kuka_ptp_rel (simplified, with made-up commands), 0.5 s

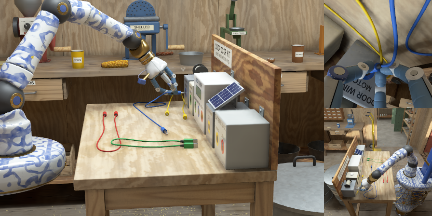R joints -44 33 -13 85 -27 34 -43, 636 287 59, 61 -3 -79, -9 99 -10, 7, tips 0 -15 146, 9 7 144, -3 7 143. Torso joints 406. Base. Camera 304 -1695 474, 14 96 -23, 99 -15 -1

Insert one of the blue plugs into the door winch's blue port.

PTP_REL {A1 0.79, A2 0.10, A3 0.70, A4 -0.48, A5 0.67, A6 0.34, A7 -0.90}
GRIP(0.0)
SET_thumb({thumb_x 0.0, thumb_y 3.3, thumb_z -1.9})
SET_index({index_x -3.4, index_y -1.6, index_z -2.8})
SET_middle({middle_x 3.9, middle_y -1.9, middle_z -2.5})
